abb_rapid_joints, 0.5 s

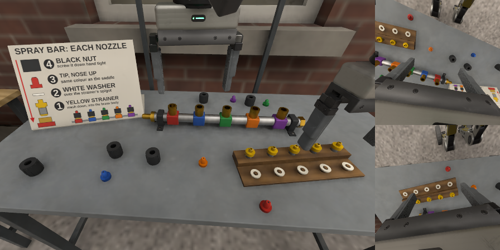R joints -6 122 26 129 -54 83 -134, 296 -274 1052, 0 0 -100, 0 100 0, 110. L joints 118 5 -88 78 -63 99 -105, 401 -40 1107, 0 0 -100, 0 100 0, 110. Torso joints 365. Base. Camera 124 -6 1247, 76 -6 -65, -8 -100 0
T_ROB_R: MoveAbsJ [-5.6,122.2,26.0,129.0,-53.7,83.4,-134.1], vmax, fine, tool0;
T_ROB_R: g_MoveTo 110.0;
T_ROB_L: MoveAbsJ [118.1,5.1,-88.4,78.0,-63.2,99.3,-104.5], vmax, fine, tool0;
T_ROB_L: g_MoveTo 110.0;
Set_torso [364.8];
Set_base [0.0,0.0,0.0];

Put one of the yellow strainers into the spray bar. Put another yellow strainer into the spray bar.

T_ROB_R: MoveAbsJ [-5.1,121.9,25.9,129.2,-53.6,83.7,-133.9], vmax, fine, tool0;
T_ROB_L: MoveAbsJ [118.2,5.2,-88.3,78.2,-63.1,99.3,-104.3], vmax, fine, tool0;
Set_base [111.0,-12.8,-13.2];
